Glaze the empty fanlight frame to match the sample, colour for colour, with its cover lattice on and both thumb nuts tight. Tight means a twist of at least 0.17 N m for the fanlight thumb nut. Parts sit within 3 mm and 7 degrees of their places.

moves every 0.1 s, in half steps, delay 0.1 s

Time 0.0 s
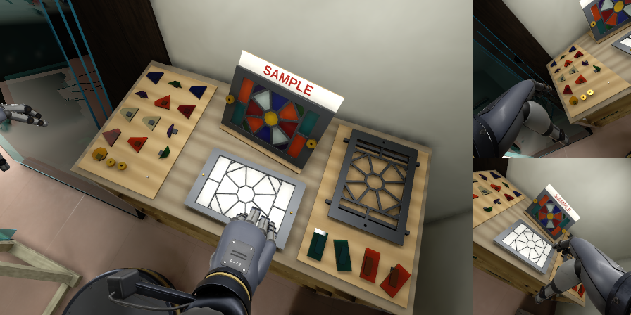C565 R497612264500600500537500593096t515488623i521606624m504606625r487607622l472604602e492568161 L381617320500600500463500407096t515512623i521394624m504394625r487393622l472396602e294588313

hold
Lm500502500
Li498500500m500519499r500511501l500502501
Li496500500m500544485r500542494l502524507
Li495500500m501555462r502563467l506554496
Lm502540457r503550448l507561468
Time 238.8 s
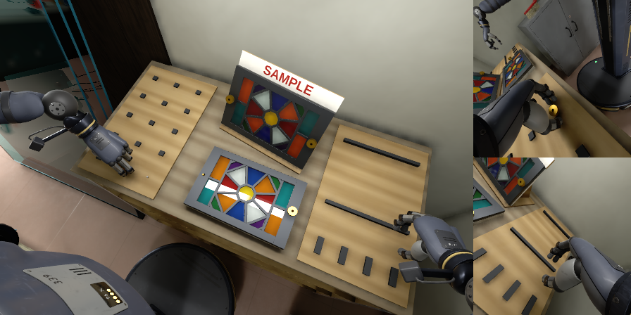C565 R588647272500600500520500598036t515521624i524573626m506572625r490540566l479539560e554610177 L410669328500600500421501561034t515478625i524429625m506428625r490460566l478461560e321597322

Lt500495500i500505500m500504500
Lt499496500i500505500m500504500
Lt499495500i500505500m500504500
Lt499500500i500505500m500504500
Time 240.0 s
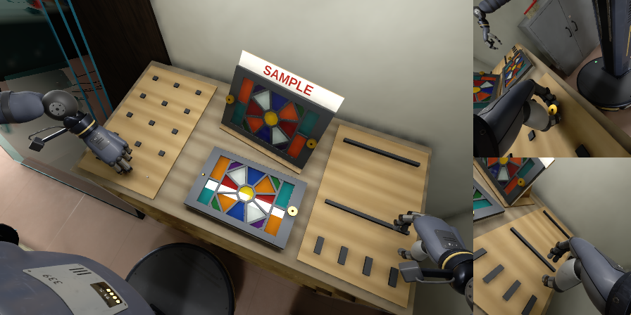C565 R588647272500600500520500598036t515521624i524573626m506572625r490540566l479539560e554610177 L410669328500600500421501561017t515470624i524441626m506435625r490460564l479461557e321597322

L500486500
L500480500r500500497l500500498
L500472500t500491498l500500498
L500474500r500499497l500500498
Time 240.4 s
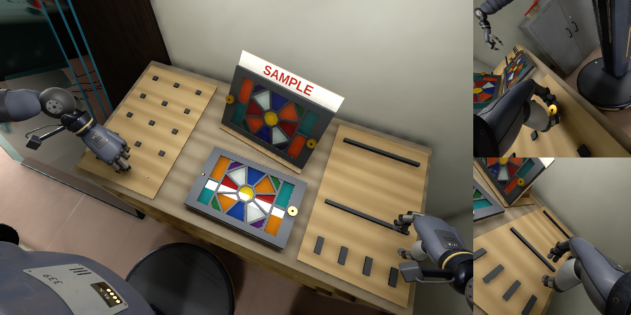C565 R588647272500600500520500598036t515521624i524573626m506572625r490540566l479539560e554610177 L410666328500600500421501561016t515470624i523441625m507436625r490460561l479460554e321596322

hold
hold
L500500500i500503499r500499498l500499499
hold
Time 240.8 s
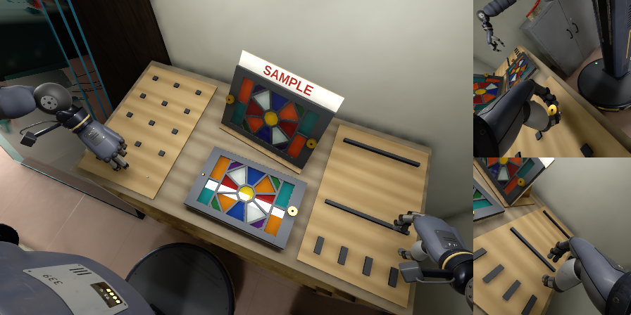C565 R588647272500600500520500598036t515521624i524573626m506572625r490540566l479539560e554610177 L410663328500600500421501561016t515470624i523442625m507436625r490459558l479460552e320595321

R498496501500494500500 L502488499
R492488502500486500500 L504468501501498502500t499491498r499499499l500499499
R481486506500470500500 L521458508501482502500
R470488511500450500500 L547458520500458500500
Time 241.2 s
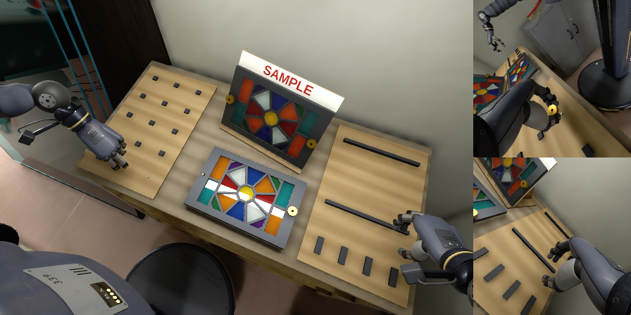C565 R588646273500600500515500599036t515521624i524573626m506572625r490540566l479539560e554610177 L410660328500600500421500561016t515470624i524442625m507435625r490458556l478459551e320595321

R463494515500434500500 L567464524500440500500
R459498516500428500500 L576472524500432500500e523500529
R457500517500426500500 L575480520500430500500t501489497i499504499m499506498r500499500
R459498516500428500500 L571484515502430499500t501488496i499505498m499507497
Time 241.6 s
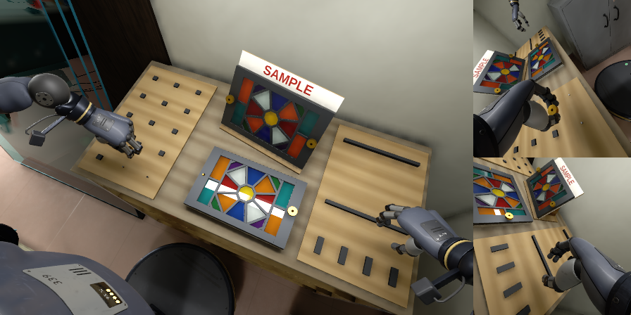C565 R580644275500600500471500596036t515521624i524573626m506572625r490540566l479539560e555616185 L423652333499600499403499525016t515469624i524442625m507435625r490458556l478458551e324595325

R458498514501430502500 L567490510502432499500
R460498514500432500500 L566492504502432499500
R459500516498430501500 L566496499502430499500t500488497i499505499m500507498
R457500517498426501500e507494569 L567498495502428499500
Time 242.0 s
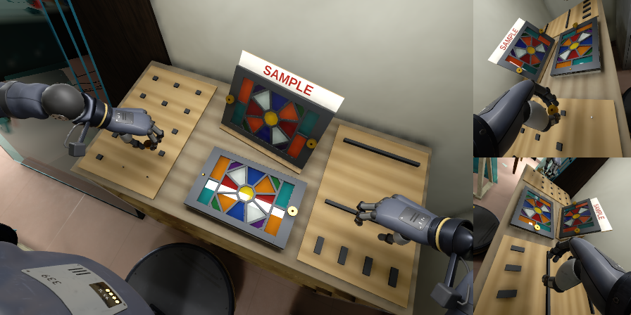C565 R571644278500600501426500567036t515521624i524573626m506572625r490540566l479539560e557620199 L437649335499600499403499475015t515469624i524442625m506436625r490457556l478458551e334598334

R455500517500422500500e513472559 L568500491502424499500
R455500517500422500500e513458552 L566502485502422499500
R455500517500422500500e511454553 L562504478502422499500
R455500517500422500500e507454554 L560506470502424501500
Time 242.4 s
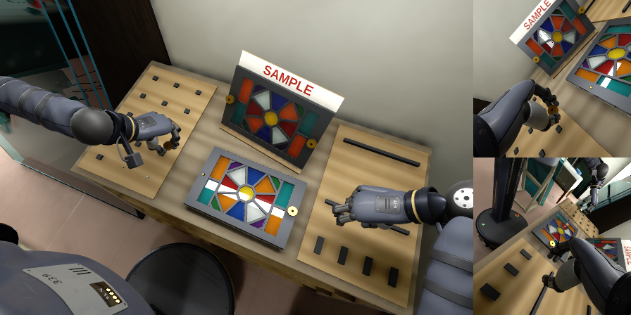C565 R561644282500600500401500516036t515521624i524573626m506572625r490540566l479539560e559615212 L452649333500600499431499428015t515469624i524442625m506435625r490457556l478458551e359605347

R454500515500422500500e504452555 L556510465501424502500e672514510
R453498516498422501500e500450556 L553514462501426502500e663486496
R453500516498424501500e498444557 L548516459501430502500e648460486
R454502515500422500500e495438556 L539518462501440502500e625448478
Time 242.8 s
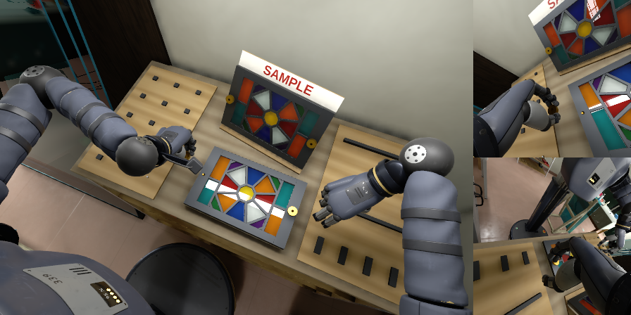C565 R551644286500600500409500458036t515521624i524573626m506572625r490540566l479539560e560605224 L464651327501600499480499402015t515469624i524442625m506435625r490457556l478458551e394607350

R454504515501422502500e489440555 L530516466502450501500e598450478
R453508518500422500500e485446556 L518520476501466502500e565462481
R451514518500422500500e479446558 L511522486500480500500e538476487
R453524518500426500500e476448555 L503516495e517488493
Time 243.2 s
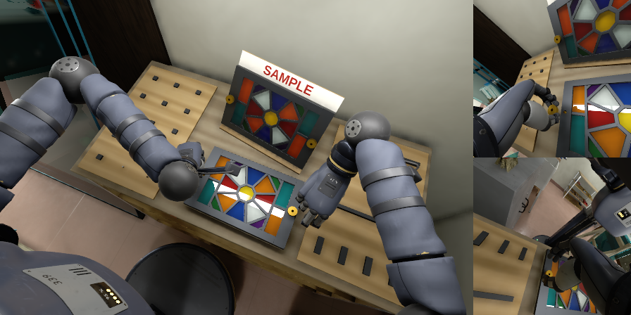C565 R541645289500600501447501415036t515521624i524573626m506572625r490540566l479539560e557592236 L471656319500600500517500401015t515469624i524442625m506435625r490457556l478458551e416598346

R458536514500432500500e473454556 L499506498t500490497i499504498
R473554508498454501500e478474540 Lt499492498i499503499m500506498
R488568503500478500500e487506527
R498560501
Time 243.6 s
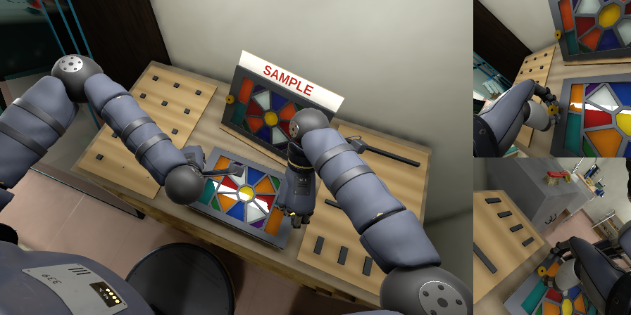C565 R533653292500600500492500400036t515521624i524573626m506572625r490540566l479539560e552583247 L472658319500600500521500402015t515469624i524442625m506435625r490457556l478458551e418596345

R500544500 Lt500492498
R500522500
hold
hold
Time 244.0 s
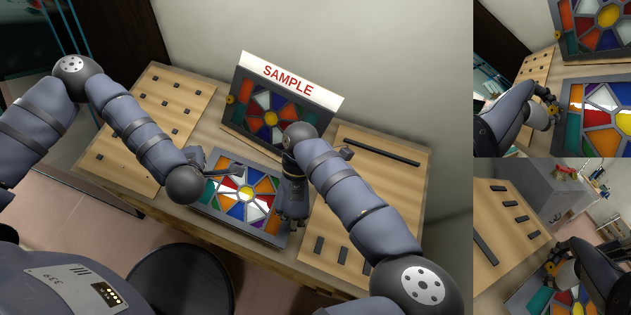C565 R533663292500600500495500400036t515521624i524573626m506572625r490540566l479539560e551587249 L472658319500600500521500402016t514469624i524442625m506435625r490457556l478458551e418596345

hold
R500500500t500504500i500496500m500496500 L506510505e502496499
R498500501t500505500i500494500m500495500 L511518509e509492495
Rt500505500i500494500m500495500 L508518506t500491498i499504499e506492498
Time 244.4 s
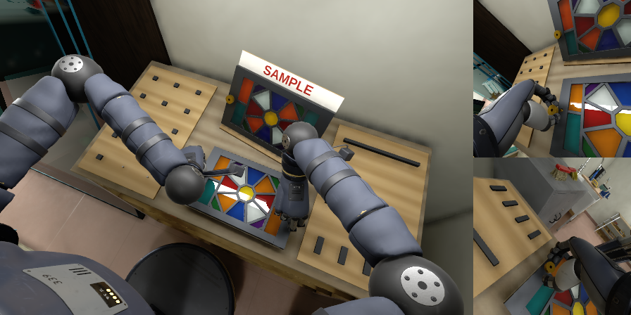C565 R533663292500600501495501400035t515522624i524572626m506571626r490540566l479539560e551587249 L472658319500600500521500402016t514469624i524442625m506435625r490457556l478458551e418596345

Rt500505500i500494500m500495500 L502516501e506490498
Rt500504500i500494500m500495500 L500512500
Rt500504500i500494500m500494500 L500508500500498500500
Rt500504500i500493500m500494500 L500506500
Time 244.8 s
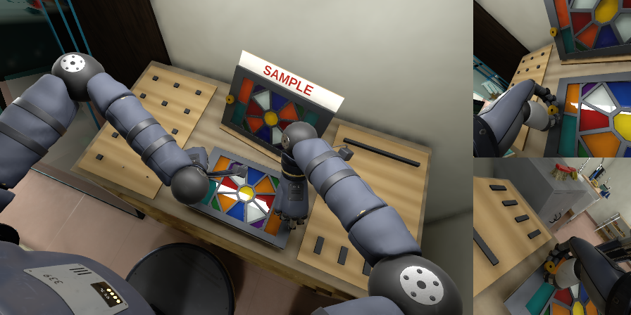C565 R532663293500600500495500400021t515528624i524564626m506565626r490540566l479539560e551588249 L473662320500600500521500402015t514470625i524442625m506436625r490457556l478458551e419595344

R500500500498506501500t500503499i500497499m500498499 L500506500500504500500
R500500500500540500500t501509498i499496498m500496498r500500498l500500498 L499504498500522500500
R500502500500578500500t501515495i498494497m500494496r500500497l501500497e514510475 L499504498498546501500t501490497m500507497
R500500500500596500500 L499502496498574501500t500489496i499504498
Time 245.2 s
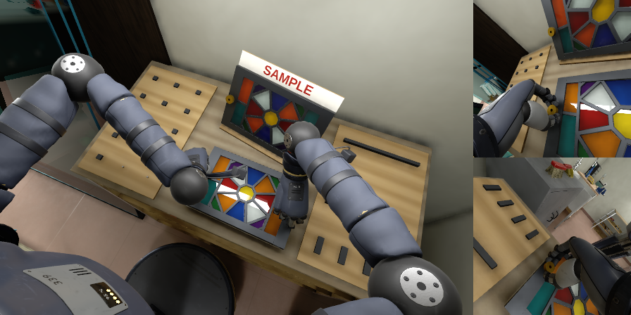C565 R532663292500600500483500401018t515529625i524561626m506563626r490540565l478539559e552588248 L473663320500600500515500401015t514469624i523442625m506436625r490457556l478458551e419595345

R498500501500598500500t502515496i499492498m500492497r500500497l501501497e523510450 L497502497500594500500t500487496i499505498m500507497
R498500501501600502500r500500497 L495502497499602498500m500508497
R498498501502600501500l500500498 L495500497499604498500
R498500499500598500500r500500497l500500498 L495500497500606500500
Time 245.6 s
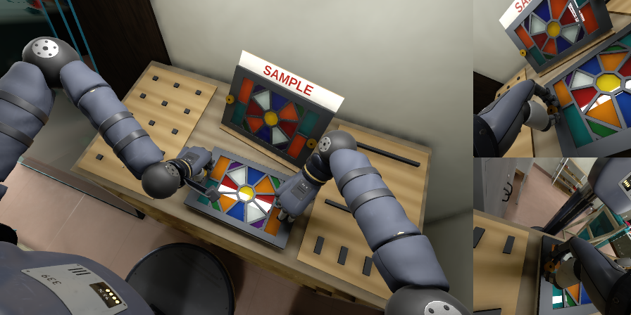C565 R532663292500600500421500438016t514530624i524561626m506562625r490540561l479540555e557591238 L473663319500600500453499412014t515468624i523443625m506437625r490457556l478458551e406588349

R498500501500598500500e522490419 L496502499500606500500e409472508
R500500500500598500500t503515495r500501497l500501498 L494502500499604498500e423456501
R500500500500594500500 L494500500498600499500
R500500500502576501500 L496500501498580499500
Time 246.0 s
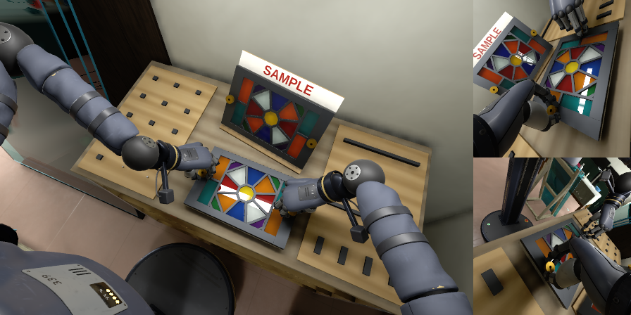C565 R532663292501600500400501507016t514530624i524560626m506562625r490540558l479540553e561590221 L472663318499600500405499470013t516468624i523443625m506437625r490457556l478458551e388581351

R500500500502554501500t503515496r499501499l500501498e503492451 L499500502499558498500t498488497e522428481
R498500501500544500500 L498502501499550498500
R498498501500542500500 L499500502498542501500e578398454
R500498500500536500500t504516496r500501499 L504500505502526499500e552442470
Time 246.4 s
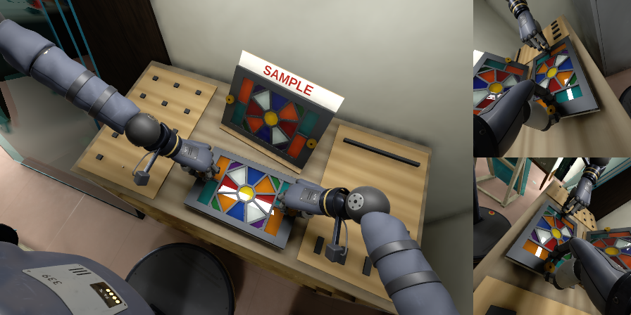C565 R532663293500600500414500552016t515529624i524560626m506562625r490542557l478541551e562589209 L472663318500600500402500520013t515468624i523444624m506436625r490457556l478458551e391565347

R500500500500526500500 L504500507503516497500e499506502
R498500501500518500500 L501500504499518498500t497487496i500502500e464548525
R498500501500514500500 L501502504498518501500
R498500501500512500500 L501500502498518501500
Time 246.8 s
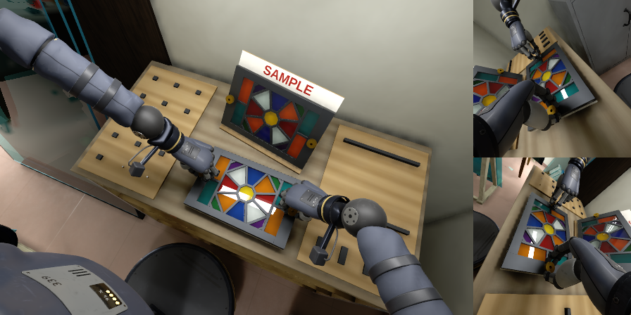C565 R532663292500600500427500569016t515530625i524560626m506562626r490542556l478541551e562587205 L472663318500600501407500536013t516468625i523444625m506437625r490457556l478458551e394561346

R498500501500512500500 L502500501500518500500e461564522
R498500501500514500500 L503500503499518498500
R498500501499514498500 L501500504499516498500t495487496
R500500500499512498500 L501500504500516500500e488544508
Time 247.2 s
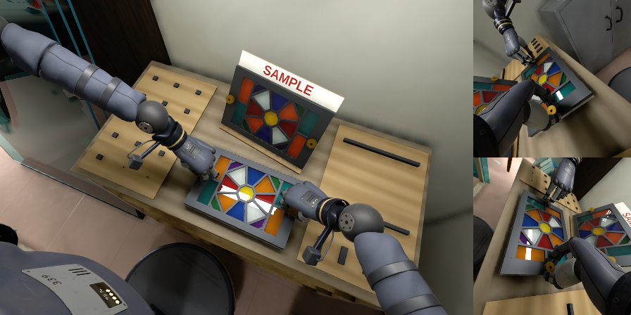C565 R532663293499600500435499576016t515529625i524560626m506562625r490542556l478541551e562587203 L471663318500600500413500548013t516469625i524445625m506437625r490457556l478458551e386574350

R500500500500512500500 L503500503500516500500
R500500500500514500500 L503500503500516500500
R500500500500514500500 L503500503500518500500e491536505
R500500500500514500500 L503500503500518500500
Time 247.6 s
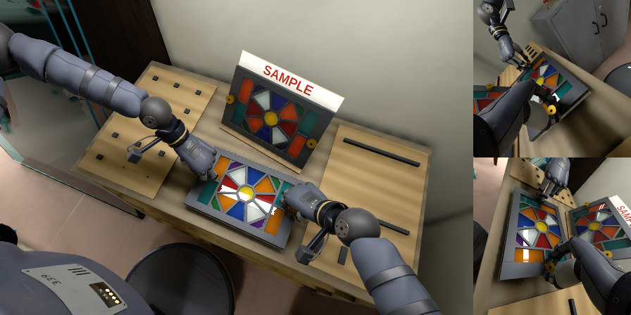C565 R532663293500600500443499582016t515529625i524560626m506562625r490542556l478541551e562586202 L471663319500600500419500558013t516469624i524445625m506437625r490457556l478458551e384580351

R498500501500514500500 L503500503498518499500e497534503
R500500500498524499500 L503500503500528500500
R499500498498542499500e499496488 L501500504500544500500
R498500499500552500500t505517495r500501500e499512482 L501500504500556500500t494487495i499501499
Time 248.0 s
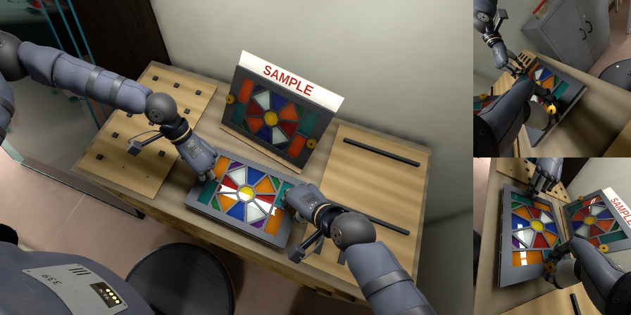C565 R532663293500600500455500589016t515530625i524560626m506562625r490542556l478541551e561585201 L471663319500600500430500571013t516469624i524445625m506437625r490457556l478458551e384587352

R498502499500558500500e499532484 L503500503500562500500
R498502501500564500500 L503500503500568500500
R500500500500570500500 L503500503500574500500
R500500500500578500500 L506500505500582500500
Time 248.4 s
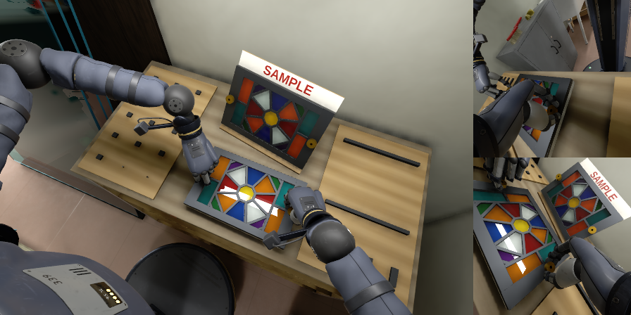C565 R532663293500600500496500600016t515530624i524560626m506562626r490543556l478541551e561589197 L470663319500600500468500595013t515468624i523444625m506437625r490457556l478458551e391593352

R500500500499590498500 L506500505500594500500
R500500500501580498500e502564541 L505498503500582500500e576498482
R499500502502542499500 L506494500500544500500
R500498500500512500500 L505492496
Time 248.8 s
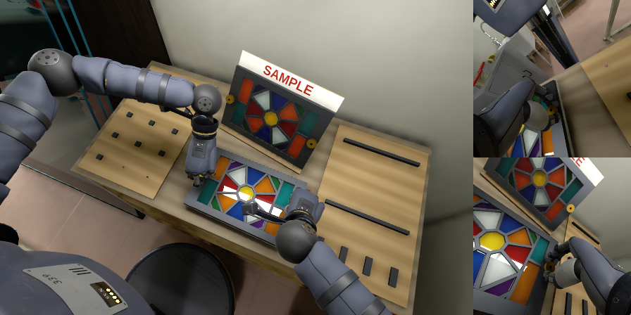C565 R532663293500600500552500585016t516530624i524560626m506562626r490543556l478541551e562596204 L470663321500600500528500596013t515468624i523444625m506436625r490457556l478458551e406596349

L503490497500502500500
L503488497
hold
Lt496489497i499504499
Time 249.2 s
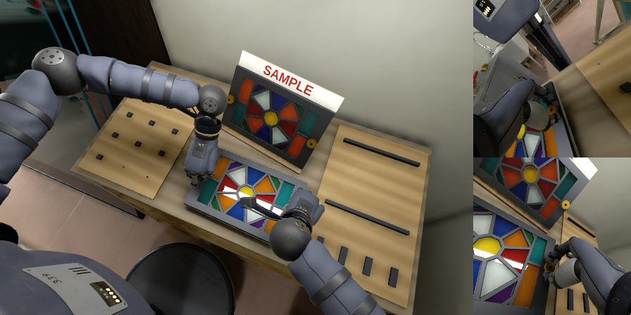C565 R532663293500600500557500582016t516530625i524560626m506562626r490543556l478541551e562599204 L471663321500600500534500594013t514468624i524443625m506435625r490457556l478458551e408595349

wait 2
Rt502509498i499496499m500496499 L505494496t498494498i500502499m500505498
R498500501t500501500i500499500m500499500 L505496496t500499500i500500499m500501500
Rt500499500i500501500m500501500 L507498494t500501500i500498500m500499500
R500502500t500498500i500503500m500503500 L510500493t499503500i499497500m500497500
R502502501t501497500i500504500m500503500 L508502493t499503499i499497500m500496500
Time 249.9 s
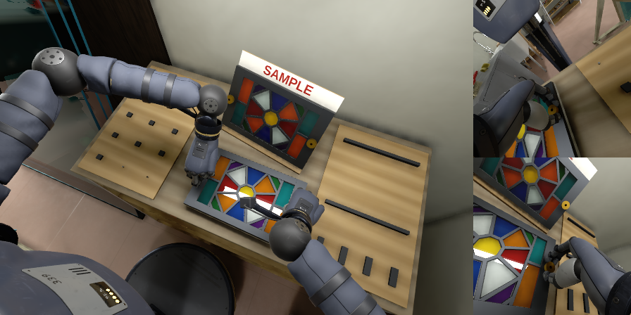C565 R532663293500600501557500582019t516529625i525561626m506564626r490543556l478541551e562599205 L471663320500600500534500594016t515469625i524441625m506435626r490457556l478458551e408595349

R505502503t500494500i500509500m500506500r500499502l500499501 L502502493t499505499i500492500m500494500r500501502l500501501
R506502507i500507499m500504499r500498503l500499503 L497502490t500504500i500491500m500498500r500503503l500501504
R507500510t499498499i499504499r500497504l501498506 L496500487501498502500t500504500i500493500r500502506l501502504
R498500515500488500500r500499506 L504498484500486500500i500498500r500501504l500500504
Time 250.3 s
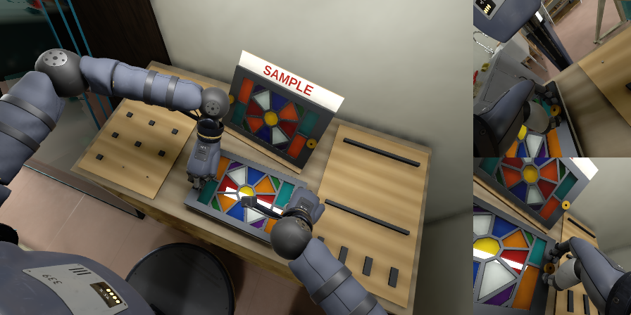C565 R533663293500600500557500582030t516524625i524569626m506569626r490542558l478541552e562599205 L472663319500600500534500594030t514476624i524432625m506429626r490459558l478459552e409596348

R491500519500476500500t499502499r500500504 L514500483500476500500t501499500r500500503l500500502e494498502
R490498522500470500500t500505500r500500504l500500502 L514500483498470501500r500500502l500500502e490498503
R496498522500468500500t501507500l500500502 L511500480498470501500t501496500r500500502e487498504
R502498520502470499500t501509499r500500502 L505500480500470500500t501494500r500500502l501500502
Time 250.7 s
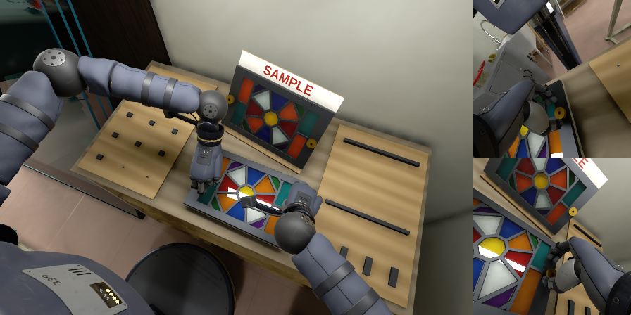C565 R531663297500600500544500590036t514519625i523570625m506570625r490541563l479539557e562599206 L474663315500600500519500598036t514481625i524430625m506430626r490460562l478460556e408595349

R509500518502470499500t500511499r500500502l500500502 L498500480500468500500t502492499r500500502
R514500513500468500500t498510498r500500501 L491500484500468500500t504491499r500500502l500500502
R516500506500468500500t495508498 L486500487500468500500t506491499l500500501
R518500497499470498500t492505499 L482500497498468501500t509493500r500500501
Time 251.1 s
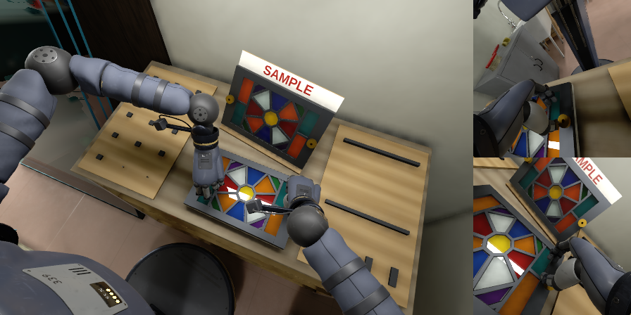C565 R532663301499600500522500598029t521526624i523570625m506570625r490540566l478539560e562598206 L475663312500600500497500600033t509479624i524430625m506430626r490460565l478460558e403595350

R516500491501470498500t491500500 L481502506498468501500t510497500l501501501e459490508
R510502485500468500500t492494501 L486504515500468500500t509503501
R505504480500468500500t494491502 L492504521500468500500t507507502
R498504480500470500500t496488502e499488482 L498502523500468500500t503510502
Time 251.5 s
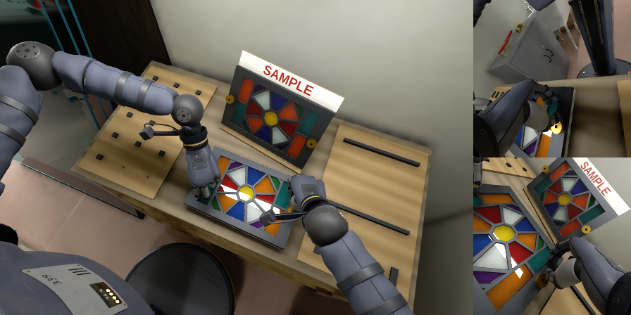C565 R534663300500600500499500600019t514536622i523570625m506570625r490540566l478539560e562596202 L472663312500600500474501596021t517466622i524430625m506430626r490460566l479461560e395593351

R492504479499470502500t499485503 L503502524501468502500t500512502
R484504480499468502500t502484503 L509502522502470499500t495513502
R478504483498468501500t505486503 L512502521502470499500t494512502
R474502491500468500500t508492502 L520500517500468500500t493509501
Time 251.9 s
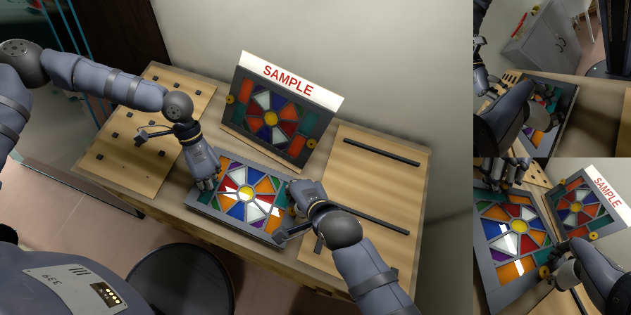C565 R533663296500600500477500597030t506524624i523570625m506570625r490540566l478539560e562594199 L472663316499600500452500588029t524474624i524430625m506430626r490460566l479461560e390592352

R476500497500470500500t509498501 L523500514499468498500t491504500
R480500502501470502500t506502500 L523500508501470498500t490499500e502480499
R481500508501470502500t504505499 L521500500502470499500t491494500
R486500510500470500500t502507499 L519500492500470500500t494492499
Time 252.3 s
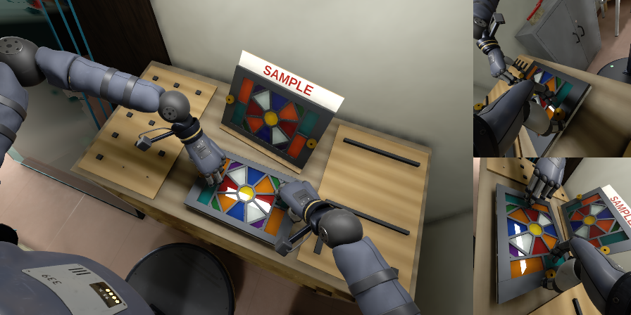C565 R528663295500600500455500589040t516515626i523570625m506570625r490540566l478539560e562594201 L476663318500600500433500574041t516486625i524430625m506430626r490460566l479461560e389590352

R491500513500468500500t500509499 L516500489500470500500t498491499
R494500516500468500500t498511499 L509500487500470500500t502489499
R503500516500470500500t495512498 L502500485500468500500t505489499e513450494
R512498513500470500500t493510498 L494500485500468500500t509490499e512442490
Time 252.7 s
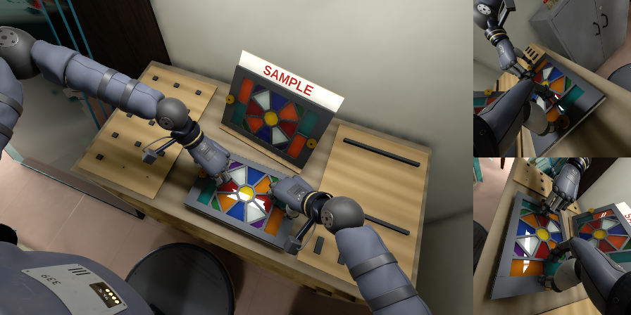C565 R525664297500600500435500576036t523519625i523570625m506570625r490540566l478539560e562596206 L480663317500600500418500557036t506481624i524430625m506430626r490460566l479461560e391584351

R517498508502468499500t491505499 L486502487501470502500t511494500e502458493
R520502496502468499500t489499500 L482504495499470502500t512500501e489480497
R518502491500468500500t489493501 L480504504498468501500t511506502e476502503
R516504485498470499500t491489502 L480504510500468500500t508510503e466526506
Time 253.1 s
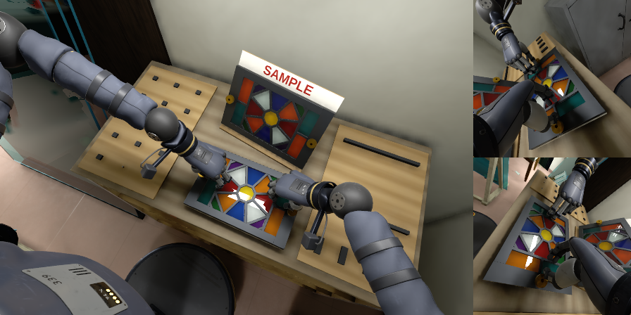C565 R527663299499600501420499560019t518536621i523570625m506570625r490540566l478539560e562597211 L479663315500600500407500538020t513465622i524430625m506430626r490460566l479461560e392576350

R513504482498470499500t495486503 L482504518501468502500t503512503
R508506477498470501500t499485504e500500506 L488504522501468502500t499513503
R505504474500470500500t503486503 L495502524502470499500t496511502
R505504474500482500500t507490502 L492500523502480499500t494508501
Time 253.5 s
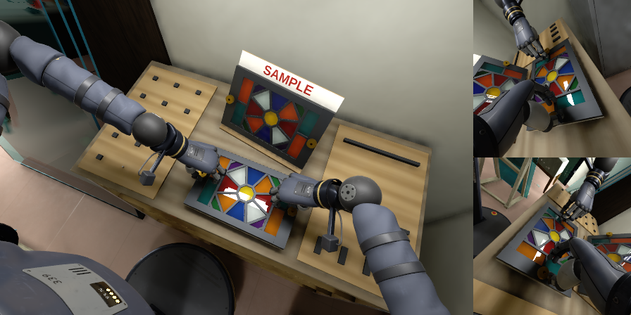C565 R529663296500600501408499540028t506527623i523570625m506570625r490540566l478539560e562598213 L475663317500600499401500515028t523474624i524430625m506430626r490460566l479461560e385580351

R508502479498494499500t509495501 L487500518t493505500
R510498493t506501500 L487498506t493500499
R513498502t503505499 L490500495t497496499
Rt501506499 L494500493t498494500
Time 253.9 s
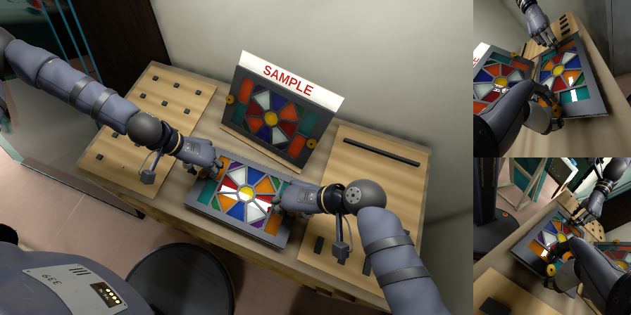C565 R531663292500600500405500532037t514518625i523570625m506570625r490540566l478539560e562598211 L473663321500600500400500506036t516482625i524430625m506430626r490460566l479461560e381582351

R502500501t500505500 Lt500495500
hold
hold
R499500502 L500500500
